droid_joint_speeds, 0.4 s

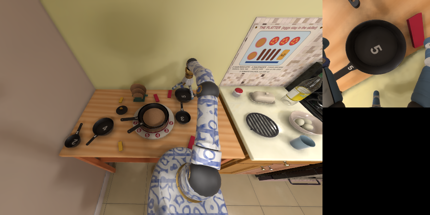R joints 13 64 23 43 -22 74 -19, 703 -57 71, 3 -1 -100, 93 37 3, 142, tips 0 -106 130, 92 54 131, -92 53 131. Torso joints 570. Base. Head 0 52. Camera 15 151 708, 62 0 -78, 0 -100 0

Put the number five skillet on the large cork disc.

[-0.03, 0.12, -0.03, 0.00, 0.00, -0.06, 0.03, 0.00, 0.000, 0.017, 0.014, -0.013, -0.008, 0.011, 0.014, -0.008, 0.011, 0.000, 0.000, 0.000, 0.000, 0.00, 0.00]
